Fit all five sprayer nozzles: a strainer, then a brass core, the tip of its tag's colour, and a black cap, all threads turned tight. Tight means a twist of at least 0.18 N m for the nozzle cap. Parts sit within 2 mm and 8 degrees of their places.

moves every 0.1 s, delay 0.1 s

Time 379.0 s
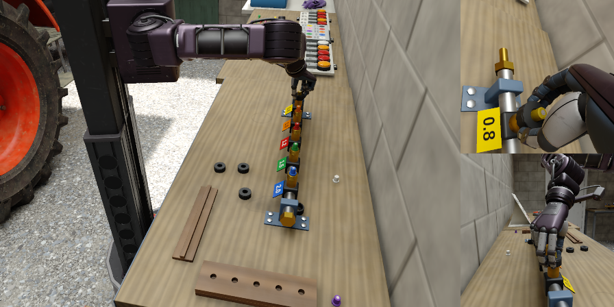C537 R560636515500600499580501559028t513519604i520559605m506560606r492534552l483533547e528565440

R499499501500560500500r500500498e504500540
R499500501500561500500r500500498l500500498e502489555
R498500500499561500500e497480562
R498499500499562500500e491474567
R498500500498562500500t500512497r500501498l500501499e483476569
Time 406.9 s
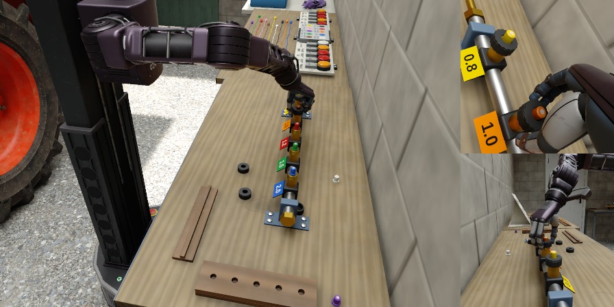C537 R555636490499600499587501550039t512513605i520565606m505565605r492534555l482533547e499564429

R500499501501480499500
R499500501500490500500t500505500i500494500m500495500e500504499
R499499501500496500500t500505500i500494500m500495500
R499499501499502500500t501500500i500498500m500499500
R499500501499515500500t501505499i499496499m500498499l500500499e500494502
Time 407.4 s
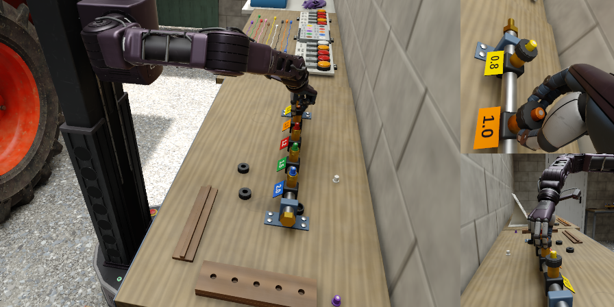C537 R555635490500600500567500574030t512517605i520560606m505560605r492534555l482533550e499566427

R498500501499527500500t501510498i499495498m500497498r500500498l500500498e500498501
R498500501500535500500t501513497i499493498m500494498l501500498e501511500
R499500501500544500500r500500497l501500498e502519503
R500499501500553499500i499492498m500493498l501501498
R500499501500559499500r500500498e510506532
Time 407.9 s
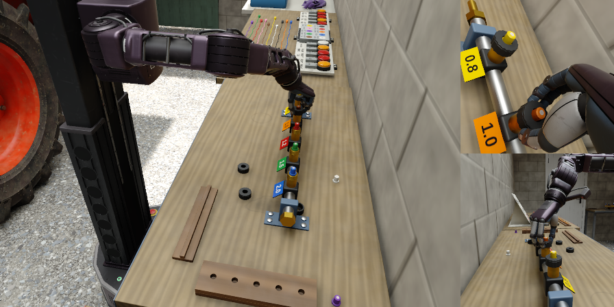C537 R555636490499600500593501538028t511519604i521559605m505560605r492534553l482533548e499568428

R499500502500561499500r500500498l500500498e511492545
R499500501500561500500t502512498r500500498l500500498e510483556
R499500501499561500500e506484562
R499500500499561501500t503512498r500500498l500500498e501482571
R498500500499560500500t502511498i499494499m500495499e494483577
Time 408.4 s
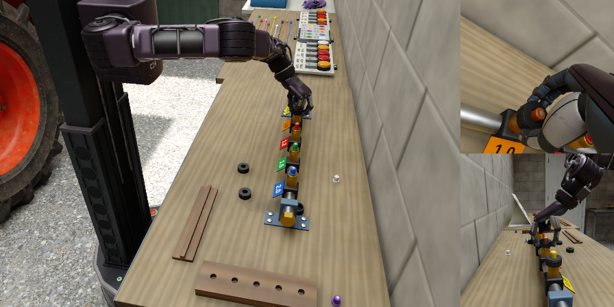C537 R555636490500600501580501441028t512518604i521558605m505559605r492534550l482534545e504566449

R499499501499541499500t501504500i499498500m500498500r500500499l500500499e491489555
R499498502500517499500t499499500i500501500m500501500r500500501l500500501
R499499500500501500500t499497500i500502500m500502500
Rt500495500i500504500m500504500
Ri500504500m500504500
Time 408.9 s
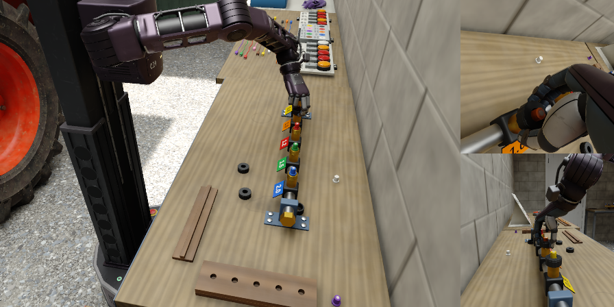C537 R555635490500600500536500407031t512517605i521560605m506560605r492533550l482533545e502561470

hold
Ri500502500r500500502l500500501
R499500500500492500500t501500500m500501500l500500503e502500489
R499500500500472500500e505497469
R499500500500453501500r500500502e505499446
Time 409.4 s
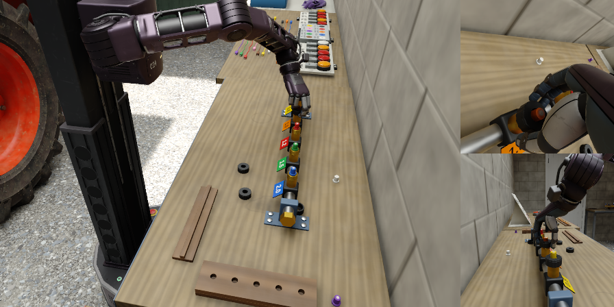C537 R555635490500600499540500408039t512513605i521564605m506564605r492533552l482533546e502561469

R499499500501444500500l500500501e503505435
R499499500501443500500r500500502l500500501
R499499501501443500500r500500502l500500501e495506445
R499499502500442500500l501499502
R499500501501443500500e491511455
